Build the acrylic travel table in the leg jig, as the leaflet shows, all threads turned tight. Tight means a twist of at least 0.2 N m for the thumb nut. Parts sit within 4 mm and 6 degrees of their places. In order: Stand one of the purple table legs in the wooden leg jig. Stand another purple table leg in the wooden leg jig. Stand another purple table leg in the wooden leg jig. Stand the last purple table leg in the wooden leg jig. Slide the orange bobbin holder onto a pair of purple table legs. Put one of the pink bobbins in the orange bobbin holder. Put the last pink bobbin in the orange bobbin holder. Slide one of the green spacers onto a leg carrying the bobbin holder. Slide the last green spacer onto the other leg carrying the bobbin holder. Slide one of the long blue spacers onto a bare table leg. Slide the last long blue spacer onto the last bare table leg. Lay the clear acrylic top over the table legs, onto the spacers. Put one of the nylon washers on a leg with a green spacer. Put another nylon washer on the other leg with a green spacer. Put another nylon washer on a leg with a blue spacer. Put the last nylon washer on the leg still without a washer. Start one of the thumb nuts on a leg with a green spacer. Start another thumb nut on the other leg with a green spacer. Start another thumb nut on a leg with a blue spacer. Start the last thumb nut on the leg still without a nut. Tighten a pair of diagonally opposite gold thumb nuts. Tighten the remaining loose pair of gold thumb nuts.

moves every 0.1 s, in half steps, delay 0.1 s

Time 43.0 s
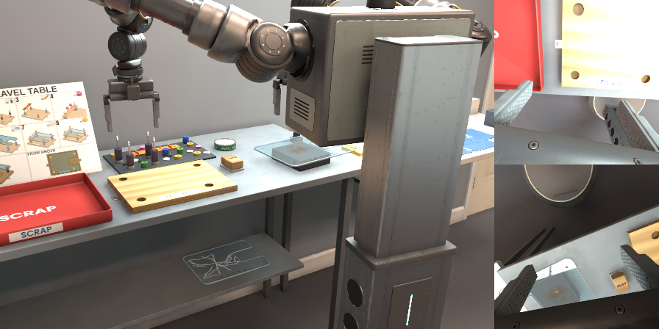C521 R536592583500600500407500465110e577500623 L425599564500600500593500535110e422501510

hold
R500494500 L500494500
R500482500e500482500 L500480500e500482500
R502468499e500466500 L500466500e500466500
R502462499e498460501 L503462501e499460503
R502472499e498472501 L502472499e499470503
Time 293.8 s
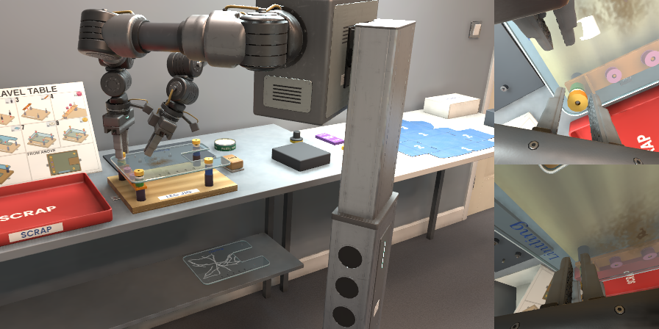C521 R426629598449586490528505404012e484546657 L409629592500600500483500401031e417536537

hold
hold
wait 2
L495502503500500500493
L495504503500526500504
L495508503499574498500
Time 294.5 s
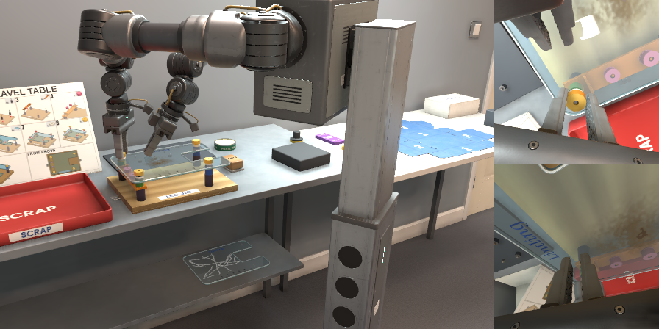C521 R426629598449586490528505404012e484546657 L409629592499600500482500402024e417536537

L495510503499610498500
L496510505502624499500
L498508504502616499500
L499508506501600497500
L499508506499570498504
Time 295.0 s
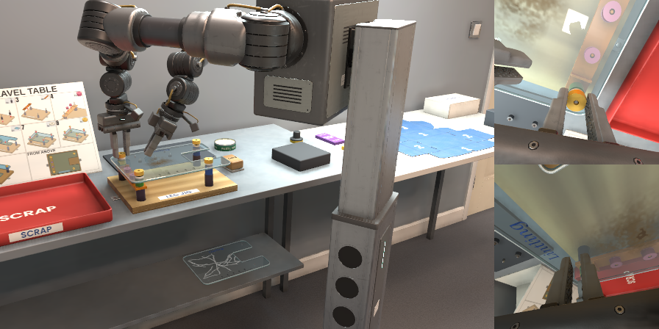C521 R426629598449586490528506404012e484546657 L409629591499600500416499445024e418531538

L500508507501536497500
hold
hold
hold
hold
hold
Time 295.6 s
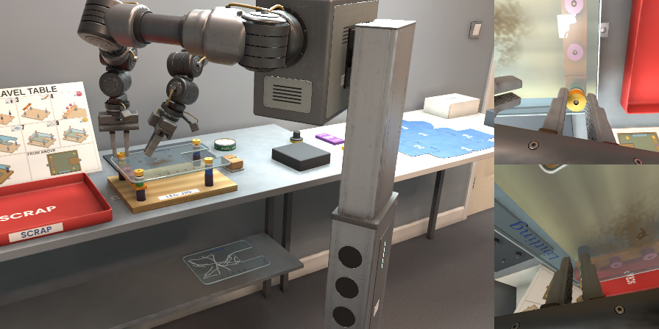C521 R426629598449586490528506404012e484546657 L408629591500600500404499473023e418529539

R497502499
R499478498
R505450497
R514436496501500497521e494444499
R527452494502500489500e490448492
R537474491504500481500
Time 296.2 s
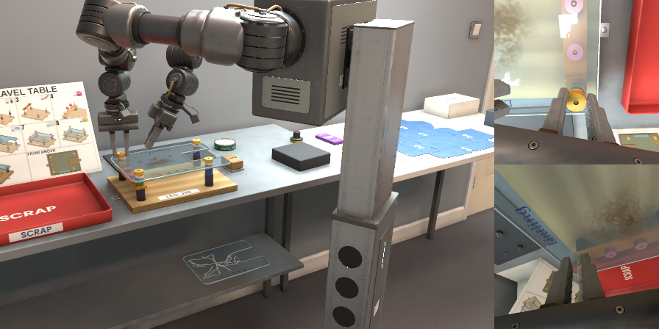C521 R427622597451587491528506404017e484540658 L408629591501600500404501473023e418529539

R554490484504500473500
R571494481506500468500
R580496477505500463500
R582494476507500462500e486462459
R584496475507500462500e486456452 Le500496504
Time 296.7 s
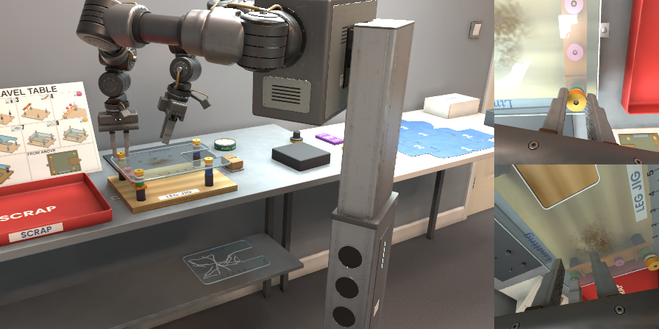C521 R444617592475597495529503404033e480531649 L408629591501600500404500473023e418529539

R579494478508500464500e488452451
R565496482504500469500e491464460
R546498490502500477500e495478474
R524498497501500487500
hold
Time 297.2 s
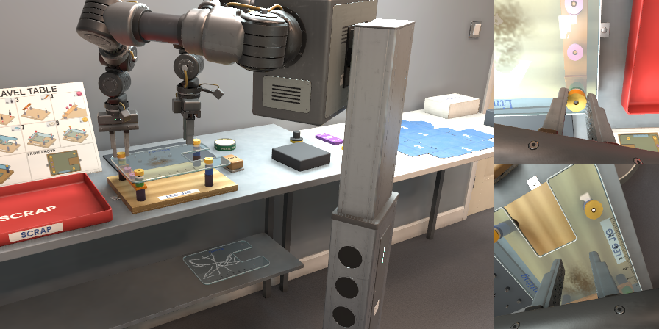C521 R460616588499600500529500404033e478523641 L408629591501600500404500473023e419528540

hold
R498502501
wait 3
R499504506
R497504507
hold
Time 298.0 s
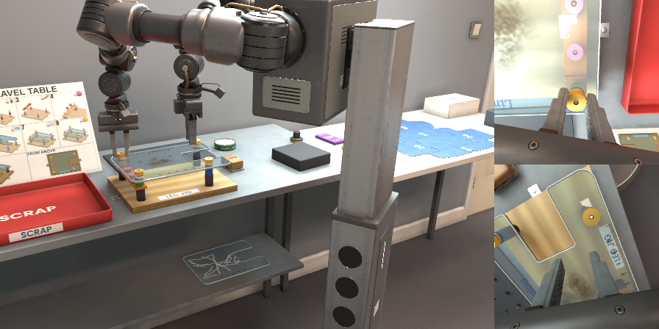C521 R461616588500600500529500404033e478523641 L408629591501600500404500473023e419528540

hold
hold
L500508507501522502500
L500508507501540502500
L502508506500546500500
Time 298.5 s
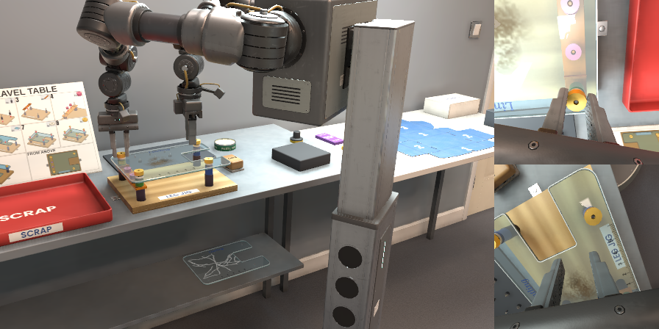C521 R461616588500600500529500404033e478523641 L408629591500600500401500485025e419527540

L500506504502538499500
L502506503502524499500
R500500500 L501506502
hold
hold
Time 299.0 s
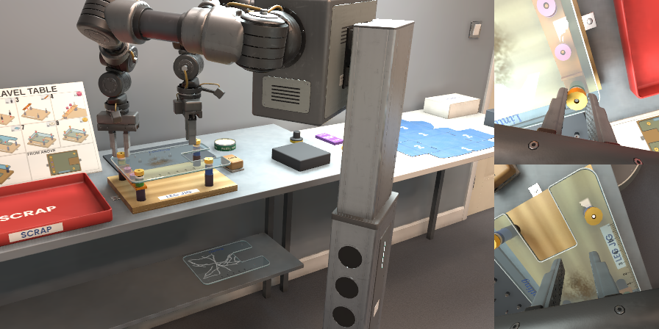C521 R461616588500600500529500404033e478523641 L408629592500600500400500502025e419527541

hold
L501506502500502500510
L501506502500502500509
hold
hold
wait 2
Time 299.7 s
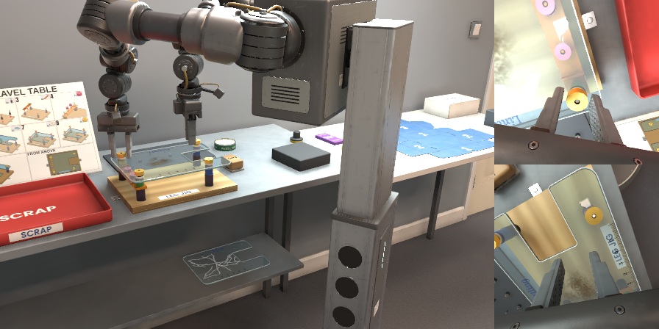C521 R460616588500600500529500404033e478523641 L408630592500600500400500503034e419527541

R502502506500474500500 L501476497
R501504513500446500500 L503454493500498500500
R501504521500420500500 L507456488500486500500
R501504523500402500500e506478513 L513474482500468500500
R500504526500394500500e506474510 L512490478500436500500
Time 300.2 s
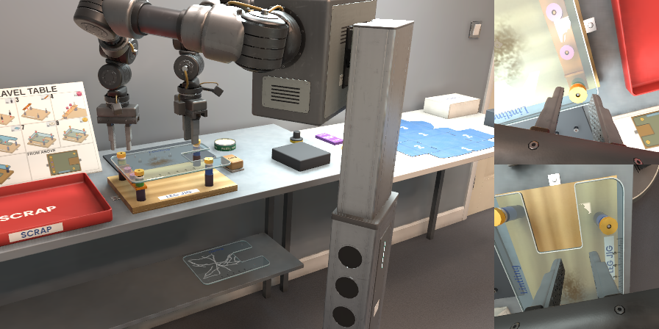C521 R461617592500600500572500431033e479521643 L410623590500600500400500492034e418522537

R500506526500392500500e506478510 L512496478500406500500
R500506526500390500500e508480512 L513502472499390498500
R500506526500390500500e508478512 L517502468499388498500
R501504528500390500500e507476507 L519502464500386500500
R502504525500392500500e507478507 L521500463498386501500
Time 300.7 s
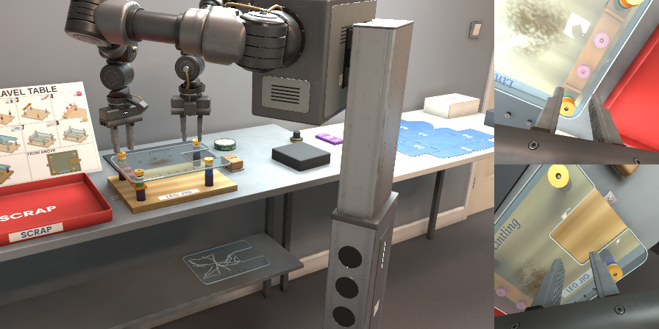C521 R461618598500600500598500518033e481515646 L413622583500600501444501417034e415527528

R502506525500390500500e507480507 L521500463500384500500e491514463
R502506525500390500500e506482506 L522502464500384500500e494500468
R501506528500390500500e506480506 L521502465500386500500e494500468
R501504528500390500500e507480503 L519502464499386498500e493510467
R501506528500390500500e507480503 L521502463499384498500e494504468
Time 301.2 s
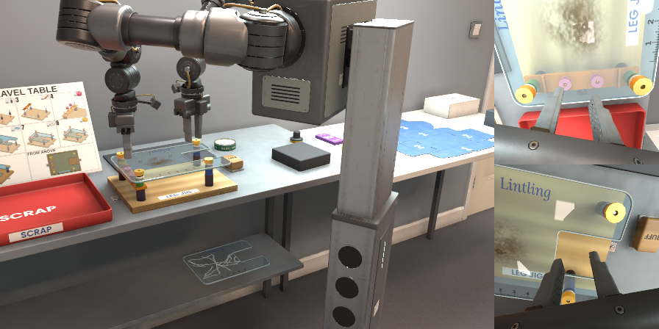C521 R461620605500600500541500591033e483510647 L419623574500600500540500408034e413529518

R500506526500392500500e506486506 L521500463500386500500e496494472
R500504526500390500500e506500517 L521500463500384500500e497498469
R500504526500390500500 L519500464500384500500e497506469
R501506528500390500500e507508526 L521502465500384500500e497496473
R501506528500390500500e507506522 L521500465500384500500e498492475
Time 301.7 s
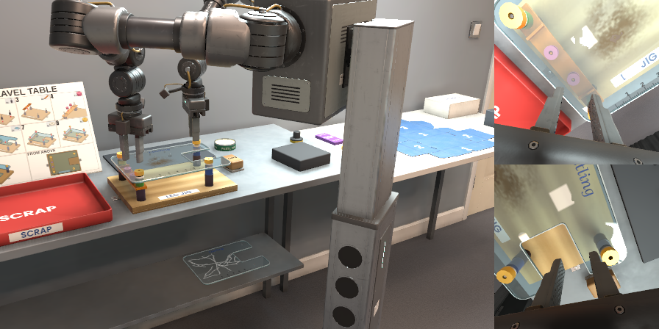C521 R461621612500600500450500587033e484509650 L424623565499600500599501483034e412529511

R502508525500390500500e509510525 L521502463499386498500e496500472
R500504526500390500500e507504519 L521500465499392498500e497508469
R502506525500390500500e509514530 L517502470500408500500e498510475
R501504528500390500500e509508525 L510500479500432500500
R500506526500392500500e509510525 L505500490500464500500
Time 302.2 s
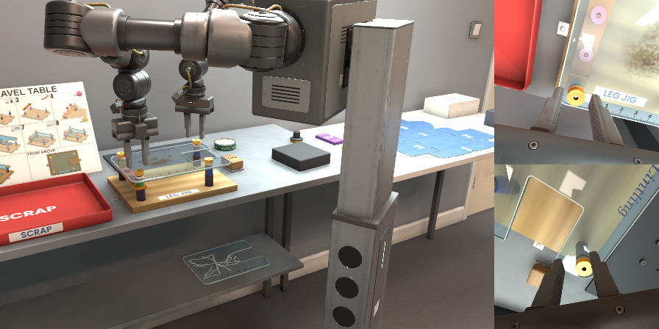C521 R461622618500600500402500519033e486511655 L428623557499600500581500559034e412529505

R500506526500394500500e509506521 L502500496500486500500
R501506521500414500500 L502500499
R501502516500438500500
R500500507500466500500
hold
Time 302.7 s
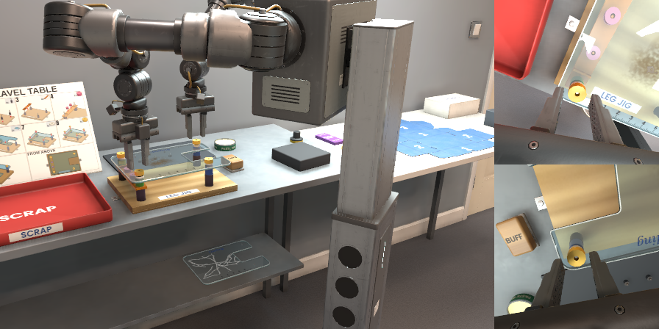C521 R461624623500600500415500447033e488511659 L429623556500600500574500567034e412530504

hold
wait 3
R502498499
hold
R502498499
hold
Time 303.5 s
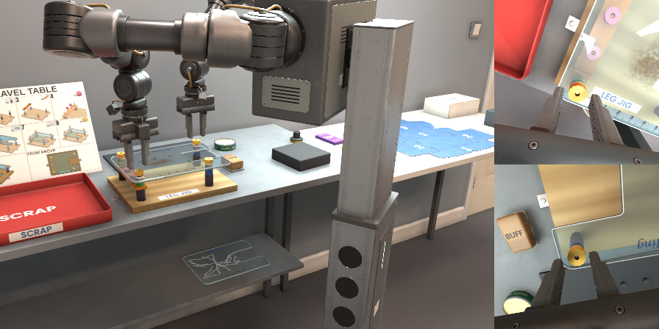C521 R461623623500600500416500446033e488511659 L429623556500600500574500567034e412530504

hold
R500504500500490500500 L503510501500490500500
R500508500500480500500 L503520501500482500500
R500512500500470500500 L503526501500480500500
R500512500500466500500 L500524500500484500500
R500514500500464500500 L500514500
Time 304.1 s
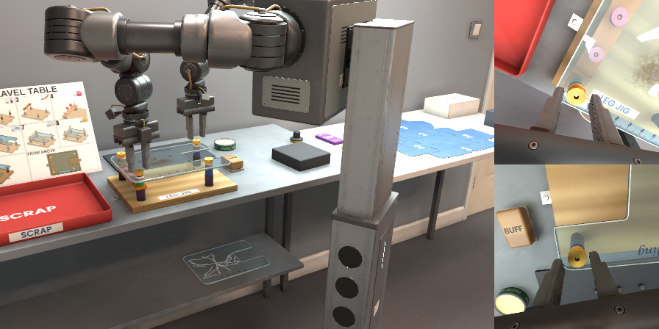C521 R461625623500600500425500434033e487512658 L429627556500600500566500575034e412533505

R500514500500464500500
R500514500500474500500
R500510500500484500500
R501506502500492500500
hold
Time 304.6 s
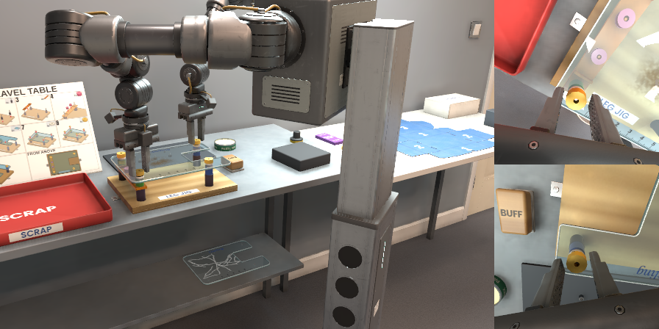C521 R461628623500600500442500419033e486513657 L429628556500600500565500576034e412534505

hold
R502500499
hold
hold
R500500500500500500485 L500500500500500500485
hold
